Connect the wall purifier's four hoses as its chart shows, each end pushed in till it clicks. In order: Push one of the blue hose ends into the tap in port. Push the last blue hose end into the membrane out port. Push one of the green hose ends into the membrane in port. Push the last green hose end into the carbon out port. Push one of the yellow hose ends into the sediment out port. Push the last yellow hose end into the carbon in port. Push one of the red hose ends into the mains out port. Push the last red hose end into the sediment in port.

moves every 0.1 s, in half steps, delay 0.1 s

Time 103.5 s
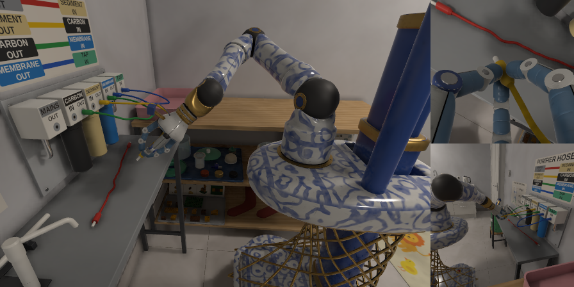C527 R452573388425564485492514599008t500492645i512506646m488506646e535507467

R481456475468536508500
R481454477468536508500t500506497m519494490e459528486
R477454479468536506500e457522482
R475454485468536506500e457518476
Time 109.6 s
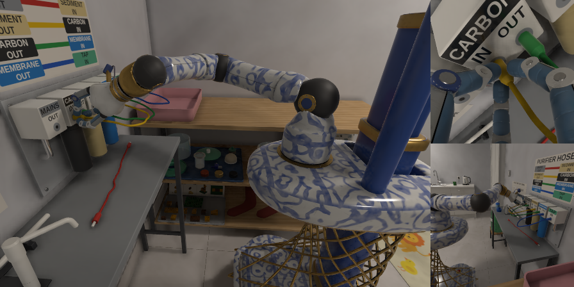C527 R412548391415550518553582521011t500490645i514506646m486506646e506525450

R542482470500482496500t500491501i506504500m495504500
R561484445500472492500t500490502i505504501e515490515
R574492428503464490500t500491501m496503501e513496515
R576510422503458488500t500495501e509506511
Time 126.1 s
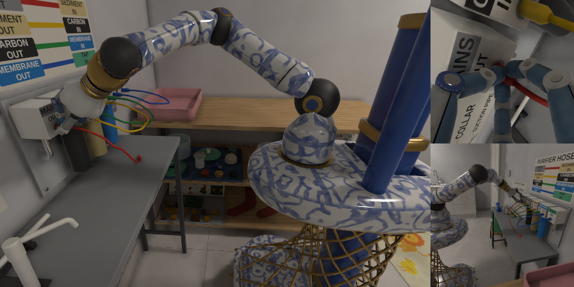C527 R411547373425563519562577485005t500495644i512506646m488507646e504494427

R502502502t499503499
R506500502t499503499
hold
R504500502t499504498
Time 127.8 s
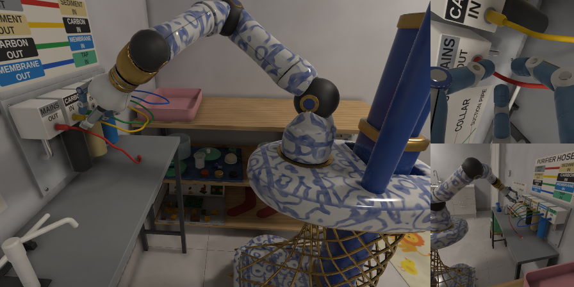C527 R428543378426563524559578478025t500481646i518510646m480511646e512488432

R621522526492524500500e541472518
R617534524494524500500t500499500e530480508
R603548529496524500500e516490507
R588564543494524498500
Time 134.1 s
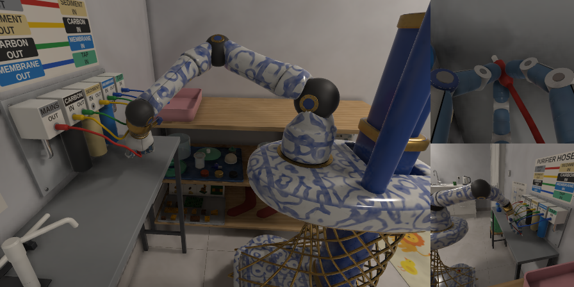C527 R433595424470578555538562432008t500490644i512505645m488506645e504511442

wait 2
R515502487502498500500e500504502
R532504470504494500500
R555504451506488500500t500505498i482495491m517495491
R573500436510484499500
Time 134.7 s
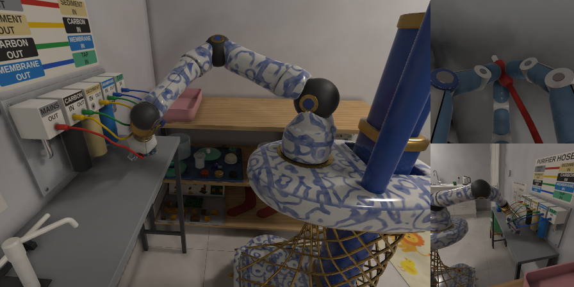C527 R437595420468577555540564434008t500490644i512505645m488506645e504511442

R584488432512482499500
R585474436512480499500i482495490e499468476
R583456446512480499500e505464478
R578440458514480499500e513452481
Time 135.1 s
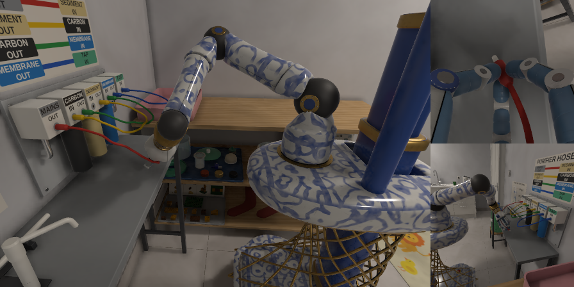C527 R454592406459572556548569446009t500490644i512506646m488506645e504505438

R567420473516480499500e529436485
R555408487516478499500t500508496i485492492m515493492e544426492
R540398500514476499500e564422507
R525394511514476501500t500508496e581422518
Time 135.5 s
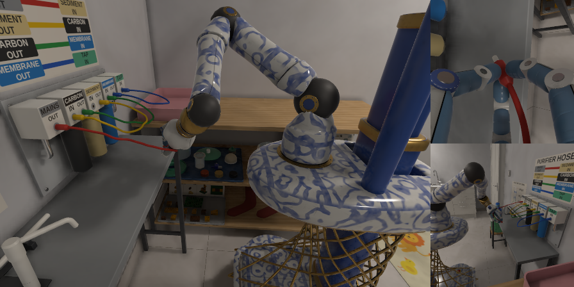C527 R467574402450566556555574462008t500490644i512506646m488506645e510493435

R507392520514474501500i484493491e595432529
R491396524516472503500t500506497m516494492e596448535
R471400527516470503500e590468543
R452406530514470503500t500504498
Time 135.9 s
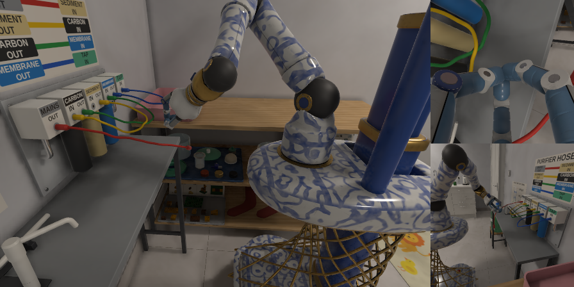C527 R467552406438560551560578481000t500495642i508503644m493503644e528479441

R435424527512470503500t500494505i502503503m497502503
R449456515508480504500t500496505i500502503m500501503
Rt500498504i499501502
R496496500502498502500t500503501i497499501m503499501
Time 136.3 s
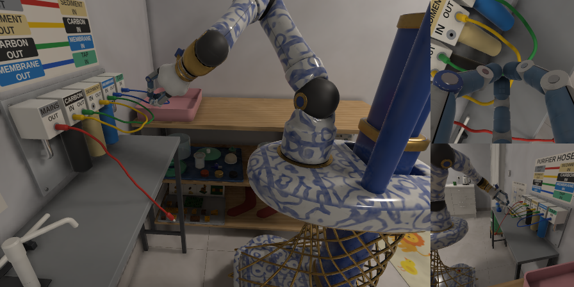C527 R457540409430556544561579496003t500491646i509505646m491505646e540478448

Rt500505500i496498500m504498500
Ri496498500m504497500
Rt500505498i495497497m506496497
Rt500506497i494496496m507496496
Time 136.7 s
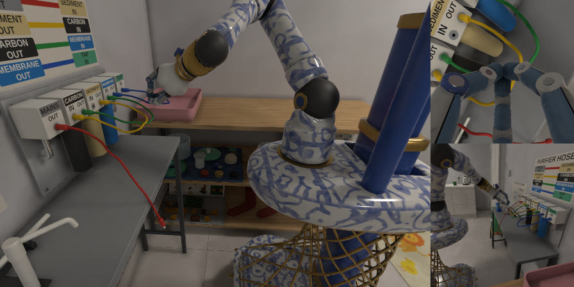C527 R457540409429556544560580497000t500493648i507504648m493504648e540478448

hold
Ri494496497
hold
hold
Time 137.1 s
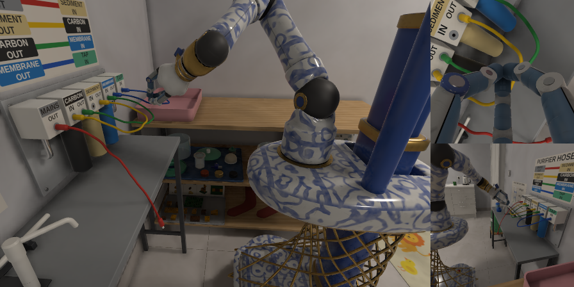C527 R457540409429555544560580497000t500494647i507504647m494504647e540478448

hold
R491498487500492502500
R477496471502480504500t500502498i497498497m503498497
R465494448504466506500t500494499i504502499m495502499
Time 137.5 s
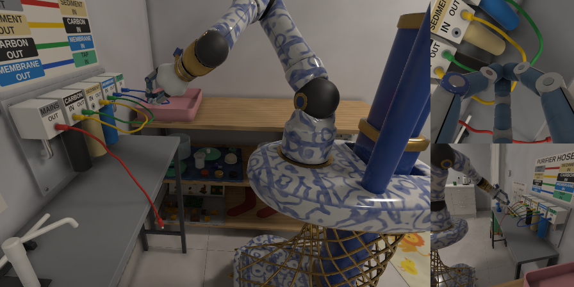C527 R455539408427555541560580499000t500493647i507504647m494504648e540478448

R458492432506456508500t500486499i511506499m489506499
R456490422505450510500t500485500i512507500m488507500
R462488420507450512500t500490500e481526515
R472486418509448515500
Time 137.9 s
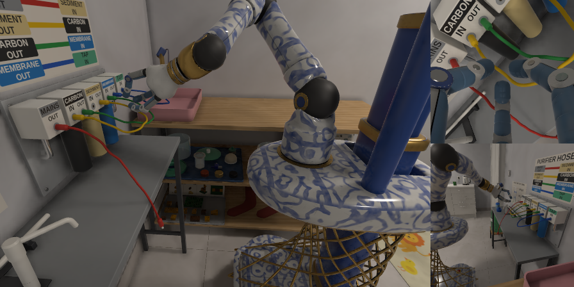C527 R446537393415549519552583520022t500480647i516509646m484509646e537480449

R478488417509448515500m498501500
R486488415511448515500
R492488415511450515500
R500488418513452515500
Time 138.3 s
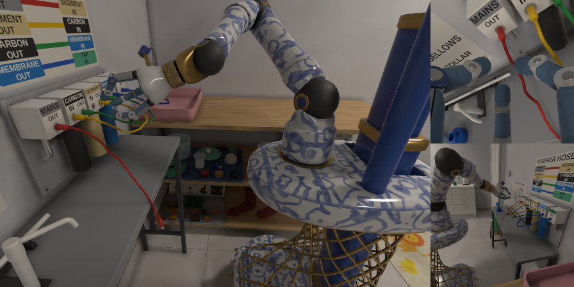C527 R442534375409540491533585542028t500478646i519511647m481511647e533484450

R506490418513450517500
R514492421515450517500
R520494425515452517500
R526496423515452519500
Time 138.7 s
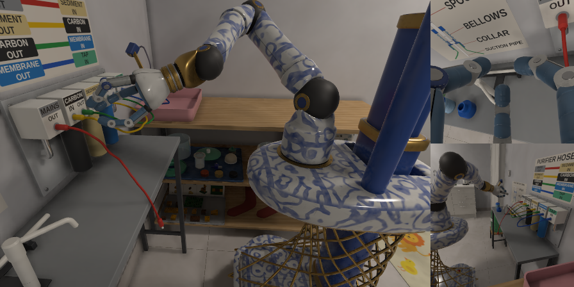C527 R443532357412532464506581558028t500478646i519511647m481511647e530487451

R532500428515452519500
R538502432517452519500
R541504436517454519500
R545508440517454521500
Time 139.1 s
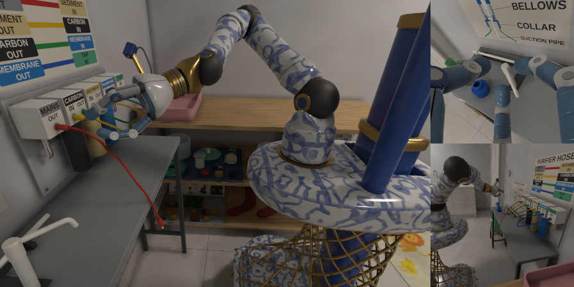C527 R449532343423527443479574564028t500478646i519511647m481511647e527490451

R547510444517454521500
R544512456515460519500
R538512466511470515500
R527508477507478510500
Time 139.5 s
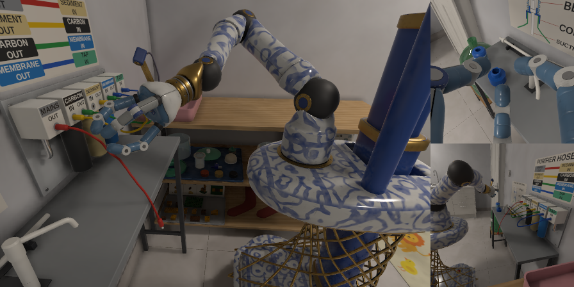C527 R460534330441525423447560560028t500478646i519511647m481511647e524494451

R517504487506486506500
R508502494
hold
hold
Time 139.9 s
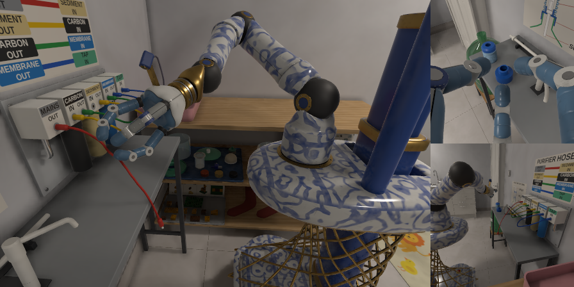C527 R463535327446525420440555558028t500478646i519511647m481511647e523495451

hold
R502500500500498500500
R506504494500494500500
R515508487502490500500
R527516477504482500500e490500491
R544528470506474502500e489498489
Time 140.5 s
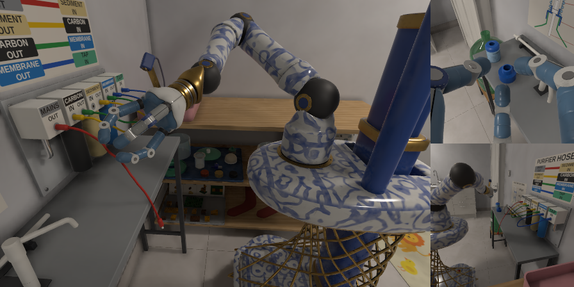C527 R465535326449525418438555556028t500478646i519511647m481511647e522496451

R558540469510466503500e485502487
R570556470516460501500e481504485
R581572476522456499500e477506483
R587590487530452500500e475506479
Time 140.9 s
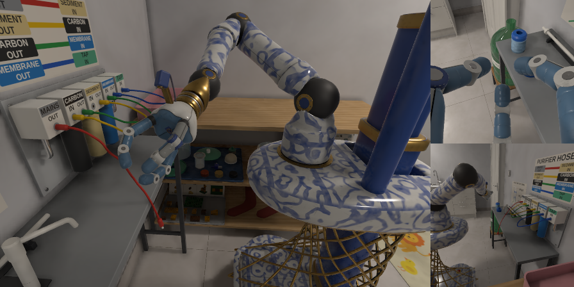C527 R477544319469531410425550543028t500478646i519511647m481511647e519496449

R590608505538450500500e475506477
R583622526548452501500e475504475
R571634550558454503500e474504471
R550638571564460509500e472504468
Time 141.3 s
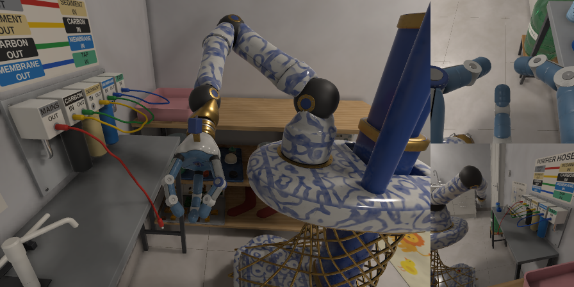C527 R496566320499553415413541527028t500478646i519511647m481511647e514498444

R527636590567466516500e472504466
R501624602569472522500e474502465
R474608609569478530500e476500463
R448588609566484538500e476500461
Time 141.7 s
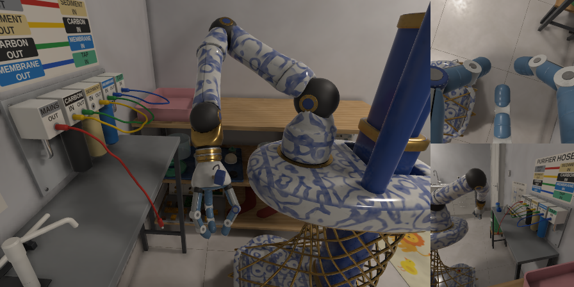C527 R503595337510585448404521518028t500478646i519511647m481511647e508500439

R431564599558490543500e478498461
R420542584550494547500e480498463
R414522568542496548500e480502465
R417504552532498548500e484500469
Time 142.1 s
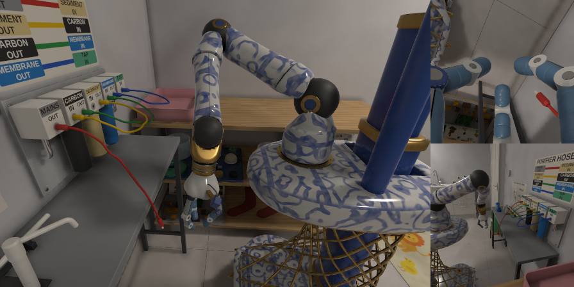C527 R490612359486598486401487511028t500478646i519511647m481511647e504501433

R426492536524498543500e487498473
R437488527518498539500
R451486515512498531500
R466488508507500522500
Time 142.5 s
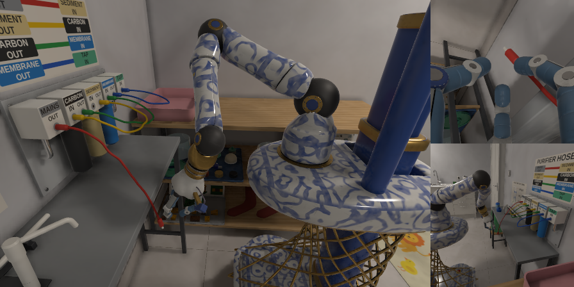C527 R474612369458591503410458504028t500478646i519511647m481511647e501501428

R482492503503500514500
R492496502
R498498500502500502500
hold
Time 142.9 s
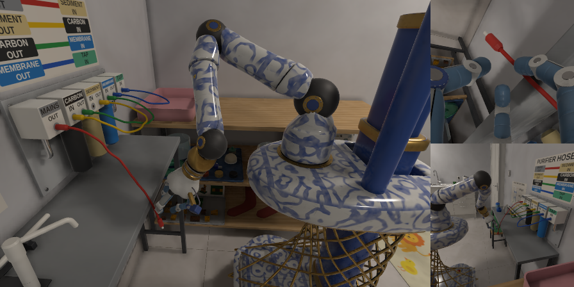C527 R469610370448585505415448502028t500478646i519511647m481511647e500501426

hold
R498512500
R496526500
R494536500500500498500
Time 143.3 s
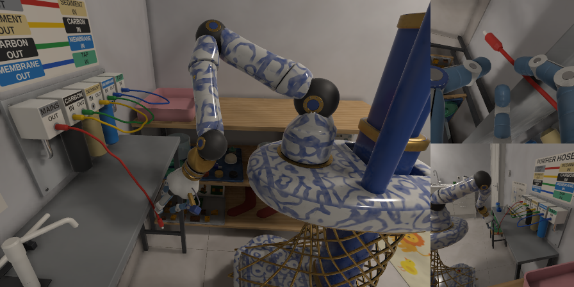C527 R468611370448585506415448502028t500478646i519511647m481511647e500502426

R492540502
R492542502
R488540501
R486536501
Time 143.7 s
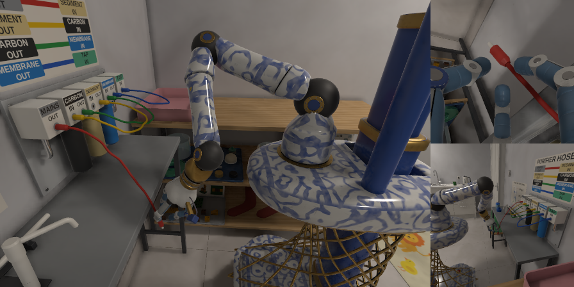C527 R467619370449586506414448502028t500478646i519511647m481511647e496509425

R486530499
R488520501
R492510502500500498500
R496504502
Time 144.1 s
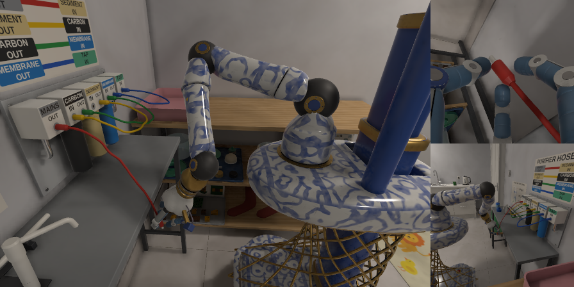C527 R464626370449586506414448502028t500478646i519511647m481511647e494515425

hold
hold
Rt500503500i498499500m502498500
Rt500505500i496497500m504497500
hold
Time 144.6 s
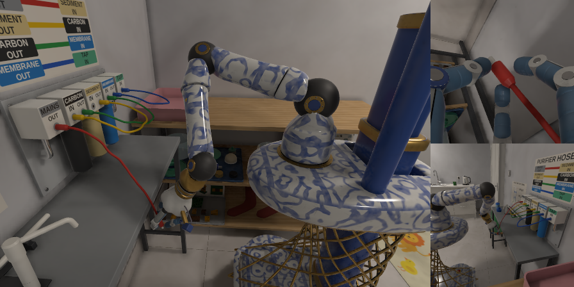C527 R463626370449586506414449502026t500479646i519511647m482511647e494515425

Rt500505500i496497500m504498500
Rt500505500i495498500m505498500
Rt500505500i495498500m505498500
Rt500505500i495498500m505497500
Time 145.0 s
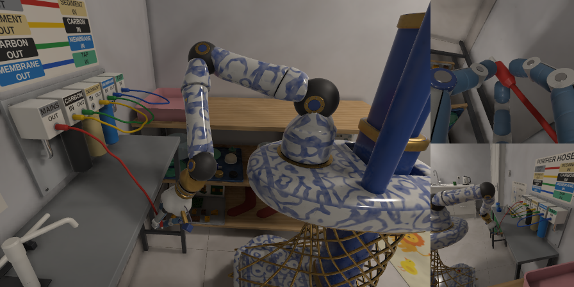C527 R463626370449586506414449502015t500486647i514508647m486508647e494515425

Rt500501500i498499499m502499499
Rt500504497i492496495m508496495
Rt500508495i486492491m514492491
Rt500512493i482490489m518490489
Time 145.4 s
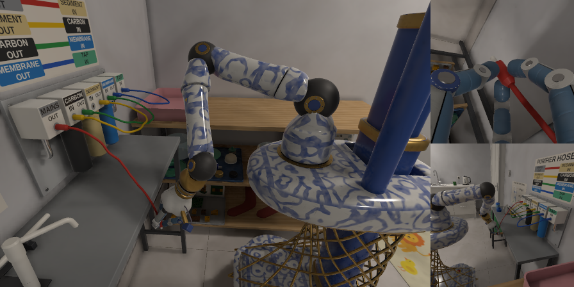C527 R463626370449586506414449502011t500488646i513507647m487507647e494515425

R506494498i483492490m517492490
R514490499t500510495
R518484499m517493490
R518482499
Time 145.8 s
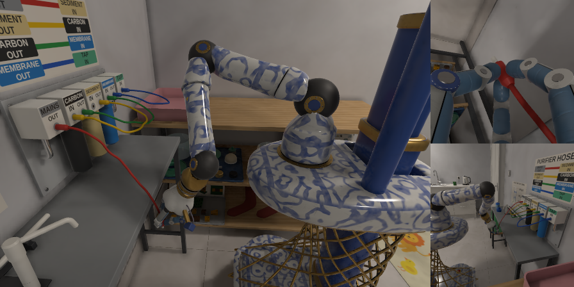C527 R465625370449586506414449502009t500490645i512506646m488506646e494514425

R518480499
R516484499
R508490498
R502496500
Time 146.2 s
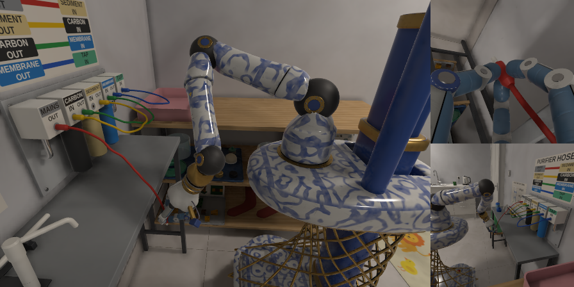C527 R469621370449586506414449502009t500490645i512506646m488506646e495511425

R500498500
hold
Ri482493490m518493490
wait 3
R502482500506494498500
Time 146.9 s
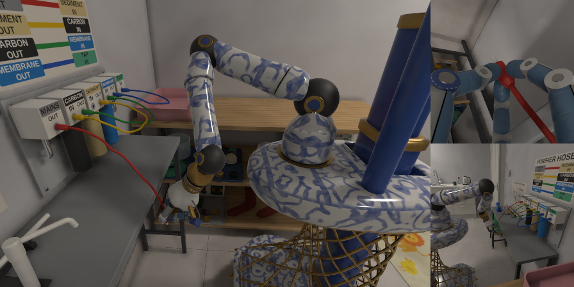C527 R469621370449586506414449502009t500490645i512506646m488506646e495511425

R504462502512486497500
R506438502522476495500
R506424502530470492500t500508496i482494490m519494490
R506420500533466490500
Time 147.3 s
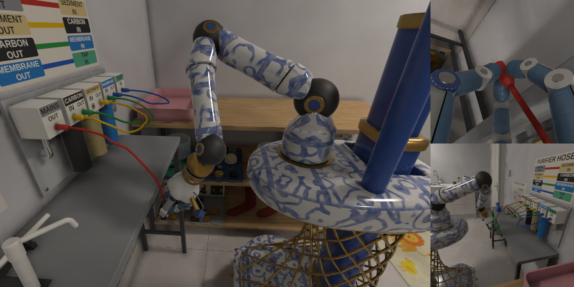C527 R470612370450586510414452485009t500490645i512506646m488506646e498502422

R506420502535466490500e546416468
R506426502535466490500
R504428502537466490500
R502430504537466490500
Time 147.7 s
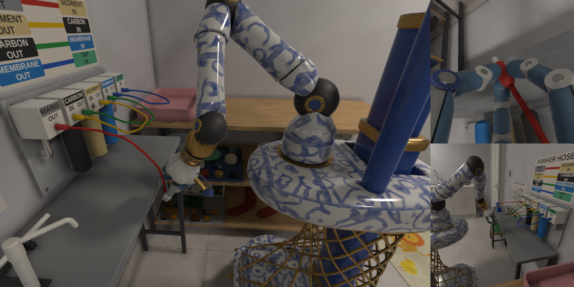C527 R471598371452586517418463457009t500490645i512507646m488506646e508484415

R500432506535464490500
R500436506535464490500e543460488
R498436506535466490500e539466490
R496440508535468490500e537470490
